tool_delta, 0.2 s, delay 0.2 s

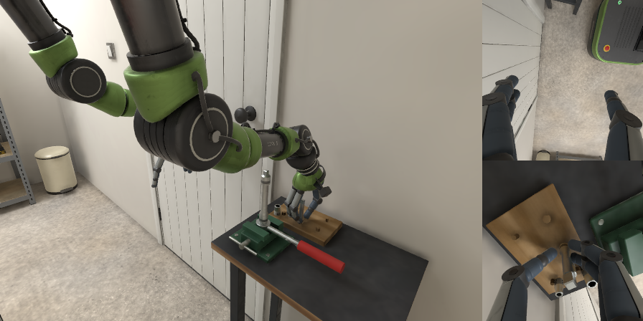R 179 443 632, -5 100 -2, -90 -6 -43, 17, tips 0 -17 145, 12 17 147, -12 17 146. L -242 441 862, 0 100 0, -61 0 -80, 126, tips 0 75 145, 12 -74 147, -12 -74 147. Base. Camera 485, 1 40 92, 100 -1 0

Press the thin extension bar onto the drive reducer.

R500499503500500500483t500507500i500494500m500495500 L500500500500500500500 B500500500
